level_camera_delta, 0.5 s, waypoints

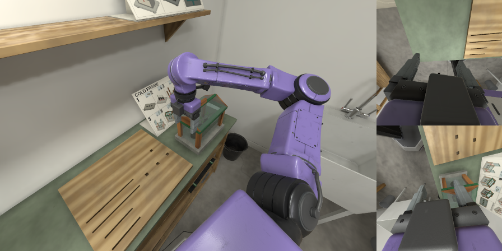R -10 368 363, 0 100 0, -76 0 65, 70. L -562 305 -65, 0 100 0, 80 0 60, 94. Base. Head -37 46. Camera 685, 0 72 70, 100 0 0

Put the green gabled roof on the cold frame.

done
